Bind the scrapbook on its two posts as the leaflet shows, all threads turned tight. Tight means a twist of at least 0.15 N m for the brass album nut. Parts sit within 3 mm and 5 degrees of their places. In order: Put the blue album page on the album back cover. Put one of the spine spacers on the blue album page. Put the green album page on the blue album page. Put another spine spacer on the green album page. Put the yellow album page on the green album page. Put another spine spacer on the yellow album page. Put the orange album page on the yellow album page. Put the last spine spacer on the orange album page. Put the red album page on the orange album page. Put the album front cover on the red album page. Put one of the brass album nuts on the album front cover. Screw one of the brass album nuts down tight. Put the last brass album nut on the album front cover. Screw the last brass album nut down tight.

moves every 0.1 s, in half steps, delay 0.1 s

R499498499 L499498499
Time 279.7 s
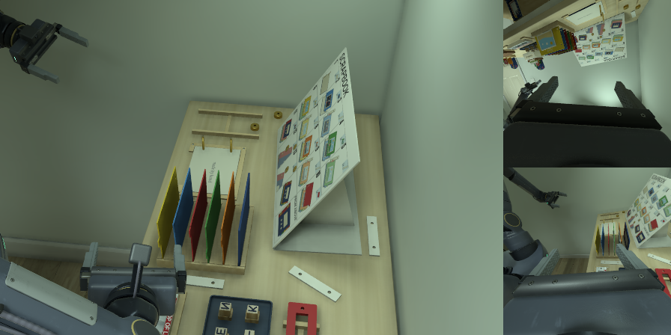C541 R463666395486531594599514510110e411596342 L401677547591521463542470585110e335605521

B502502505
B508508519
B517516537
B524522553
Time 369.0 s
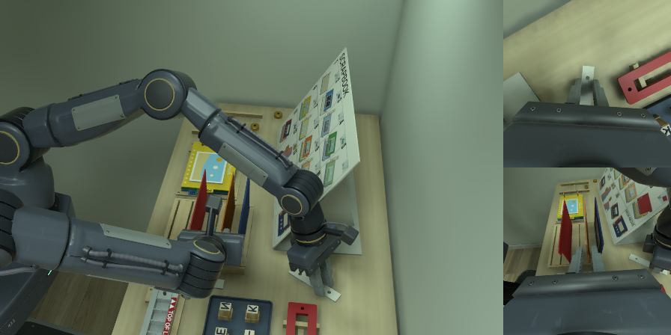C541 R491706441510556582599499489015e420633375 L544739434527594479438500421021e464656483

L496456487
L494444469e494488483
L494428458e493486476
L494408460501502499500e490480473
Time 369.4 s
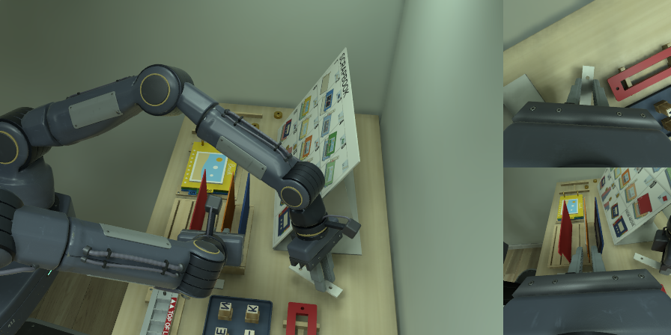C541 R491706441510556582599499489015e420633375 L543730430527594479438500421021e463653482

L488398480
L479400507497502500500
L470420543494502500500
L463448576493504499500
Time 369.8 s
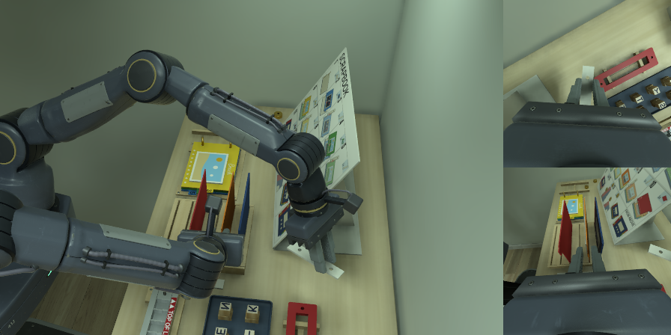C541 R491706441510556582599499489015e420633375 L540709428527594478437500422021e459645481

L458466593493504499500
L455478598494502500500
L453482600494500500500
L454486603496500499500
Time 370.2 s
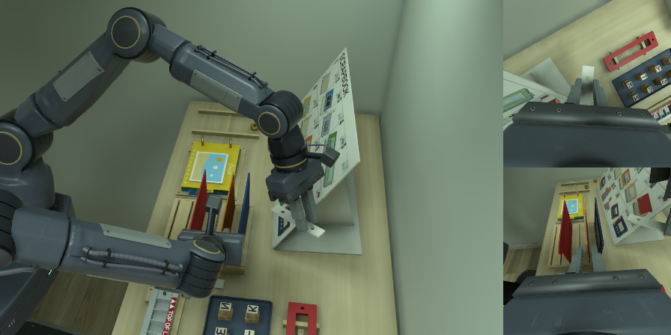C541 R491706441510556582599499489015e420633375 L532703447528592473436497423021e450633498

L453490600496498499500
L453494600496496501500
L452498601496494501500
L452502598497492500500
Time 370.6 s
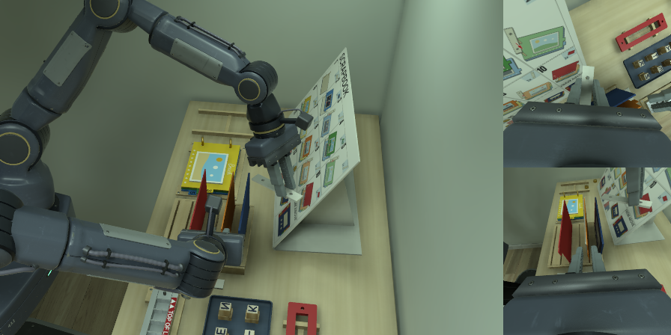C541 R491706441510556582599499489015e420633375 L522701468529591470437494422021e438626513

L452508598499490501500
L452510598500488503500
L452514598500486503500
L452518598501484501500
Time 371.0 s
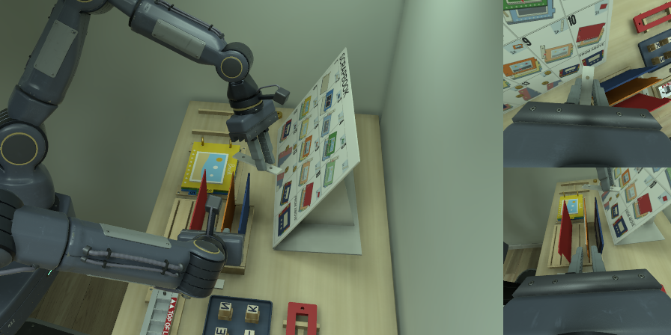C541 R491706441510556582599499489015e420633375 L512704489530591471444493418021e425621521

L453522600501480501500
L453524600503476503500
L452526601506474503500
L453526600506474503500
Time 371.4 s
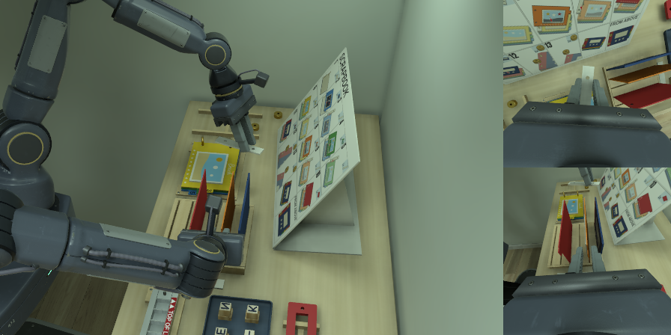C541 R491706441510556582599499489015e420633375 L503709511533592478457493410021e415617524

L453528600507470504500
L455528598509466503500
L460534590509468503500
L464548577509472503500e503510520
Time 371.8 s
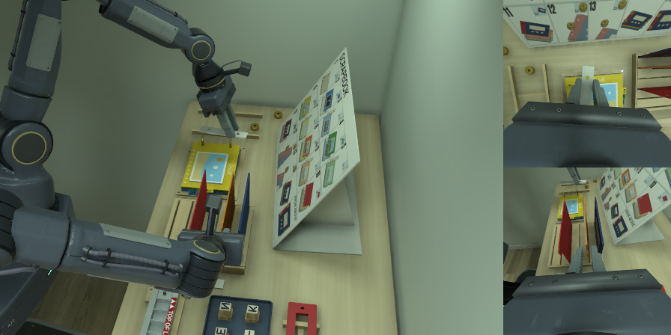C541 R491706441510556582599499489015e420633375 L494715531535593490478497402021e410616525

L475554554506480503500e512516522
L488546524
L494530506
hold
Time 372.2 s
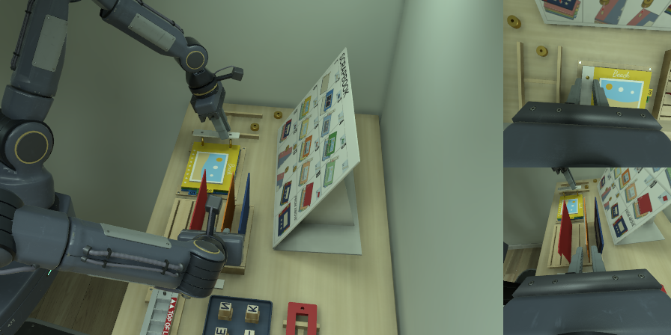C541 R491706441510556582599499489015e420633375 L489726541534594496490500401021e412618528

L497500497
hold
L499498499
R499502504 L499500499
R499510516 L500504500500498500500
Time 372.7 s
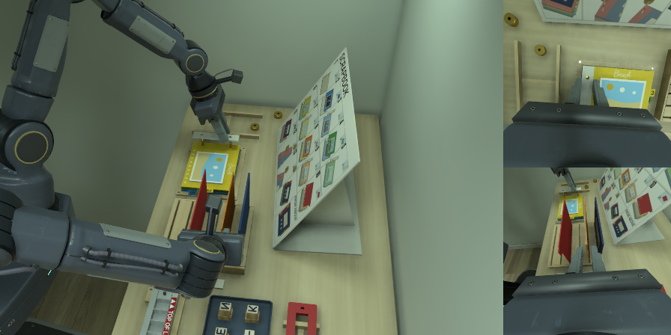C541 R491706441510556582599499489015e420633375 L489726541534594496490500401021e412619529

R500516525e513510521 L500508500
R502520530 L500508500
R502520530 L497508500
R500516525 L496510499
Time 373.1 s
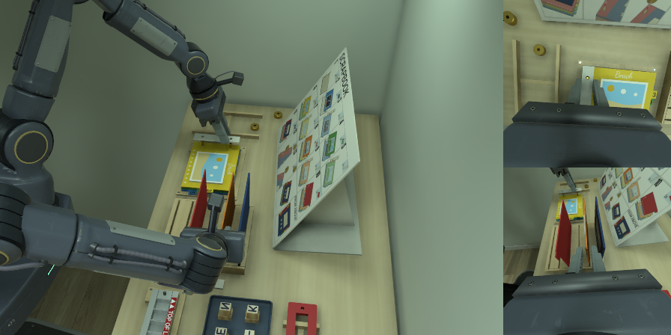C541 R491710446510556582599499489015e422634378 L490728541534594497490500400021e414620530

R499510518 L496510499
R499504507 L499510499
L499512499
L499518499
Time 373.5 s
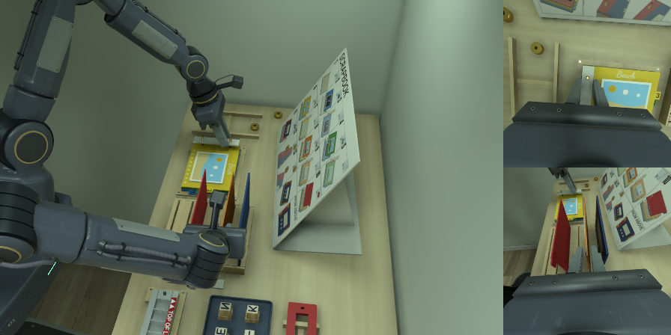C541 R492712450510556582599499489015e424636380 L490731541534594497490500400021e415621530

L497516500
hold
hold
L497498497
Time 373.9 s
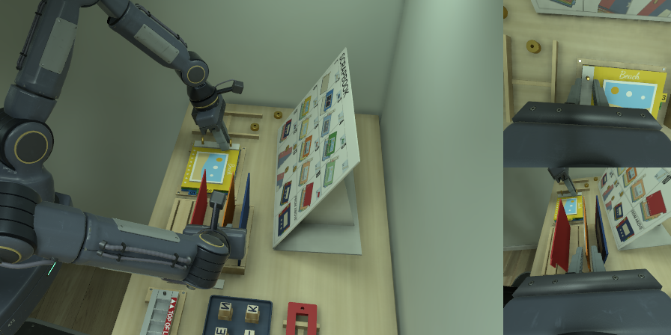C541 R492712450510556582599499489015e424636380 L490734541534594497490500400021e416622531

hold
R499498499500500500485 L499498499500500500510
hold
hold
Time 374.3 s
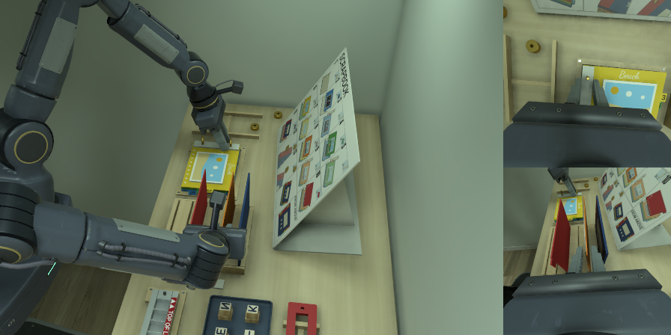C541 R492712450510556582599499489015e424636380 L490734541534594497490500400021e416622531

hold
hold
hold
R496488499 L499488499
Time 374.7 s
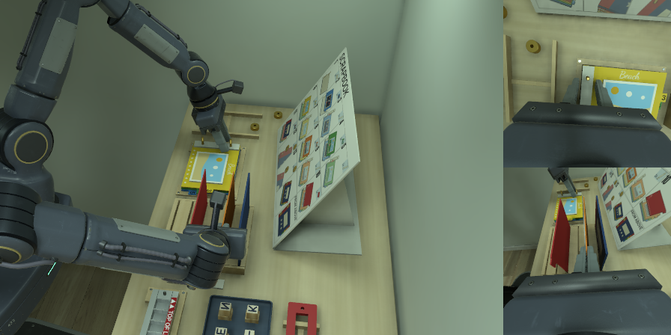C541 R492712450510556582599499489002e424636380 L490734541534594497490500400031e416622531

R496470499 L499468499
R496448499 L497450492496500499500
R496434499 L495442479487498496500
R496418501 L495446468477498495500
